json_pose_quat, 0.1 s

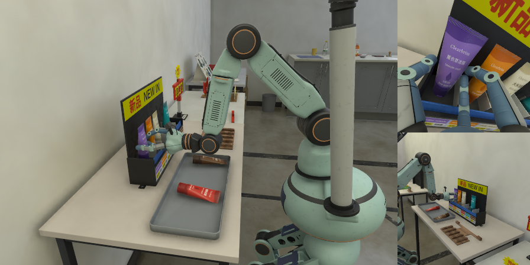R 552 150 155, 99 12 -10, 12 -99 -5, 41, tips 0 -64 147, 11 5 147, -8 6 146. Base. Camera 29 900 567, 35 -85 -39, -93 -38 -1
{"arm": {"position": [0.552, 0.150, 0.155], "rotation": [0.060, -0.742, -0.026, -0.668], "gripper": 0.041, "thumb": [0.000, -0.064, 0.147], "index": [0.011, 0.005, 0.147], "middle": [-0.008, 0.006, 0.146]}, "base": [0.000, 0.000, 0.000]}

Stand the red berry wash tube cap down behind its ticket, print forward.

{"arm": {"gripper": 0.042, "thumb": [0.000, -0.066, 0.146], "index": [0.011, 0.004, 0.147], "middle": [-0.009, 0.006, 0.146]}}
